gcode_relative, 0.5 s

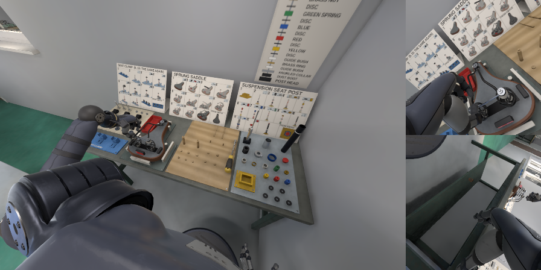R 229 -164 702, 95 -2 -30, -5 98 -22, 96, tips 15 -12 123, 21 106 124, 4 106 125, -13 107 122, -28 104 102. L 326 561 948, 0 0 -100, -97 -24 0, 7, tips 17 -32 106, 18 -63 108, 6 -43 74, -10 -40 66, -22 -39 60. Head 32 49. Camera 116 41 1448, 56 35 -75, 52 -85 0

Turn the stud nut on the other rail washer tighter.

T2 G91 G1 X-5.1 Y18.7 Z-2.9 A0.1 B0.0 C32.7 S6.9
